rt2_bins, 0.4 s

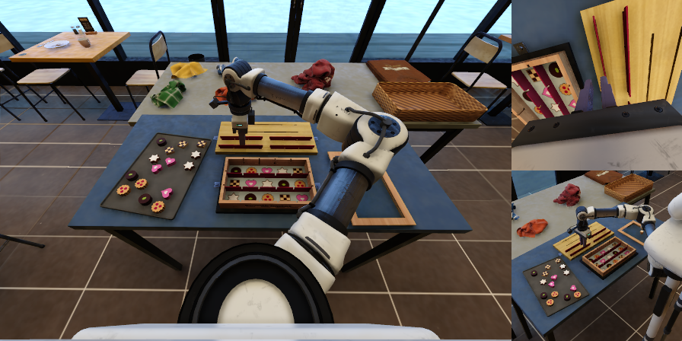R 746 48 62, 0 0 -100, 100 -1 0, 15. Base. Head 0 52. Camera 246 0 511, 62 0 -78, 0 -100 0

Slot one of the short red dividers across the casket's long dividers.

0 137 135 118 128 128 128 221 128 128 128 128 128
